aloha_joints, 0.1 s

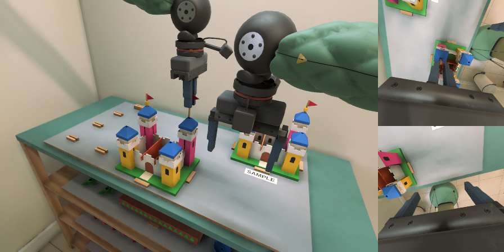R joints 49 40 -75 119 -123 93 74, 590 -92 195, 0 0 -100, -1 -100 0, 110. L joints 87 35 -112 108 79 -65 -14, 696 77 232, 1 -4 -100, -100 -1 -1, 11. Torso joints 910. Base. Camera 259 -134 441, 78 37 -51, 46 -89 5
[1.513, 0.609, -1.957, 1.879, 1.383, -1.140, -0.247, 0.10, 0.854, 0.696, -1.304, 2.071, -2.155, 1.626, 1.294, 1.00, 0.910, 0.000, 0.000, 0.000]

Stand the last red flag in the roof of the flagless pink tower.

[1.493, 0.611, -1.961, 1.869, 1.370, -1.109, -0.255, 0.09, 0.853, 0.696, -1.304, 2.070, -2.156, 1.625, 1.293, 1.00, 0.911, 0.000, 0.000, 0.000]
